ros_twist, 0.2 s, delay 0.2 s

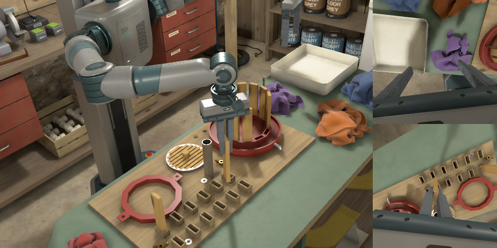R 719 -374 216, 0 0 -100, -73 -68 0, 11. L 666 339 257, 0 0 -100, 0 -100 0, 128. Base. Camera 1143 -1193 967, -46 68 -58, 86 51 -9

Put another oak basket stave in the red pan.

right_twist: {linear: {x: 0.006, y: 0.236, z: 0.011}, angular: {x: 0.03, y: 0.00, z: -0.53}}
right_gripper: {position: 0.000}
left_twist: {linear: {x: 0.000, y: 0.002, z: -0.001}, angular: {x: 0.00, y: 0.00, z: 0.00}}
left_gripper: {position: 0.128}
cmd_vel: {linear: {x: 0.000, y: 0.000}, angular: {z: 0.00}}
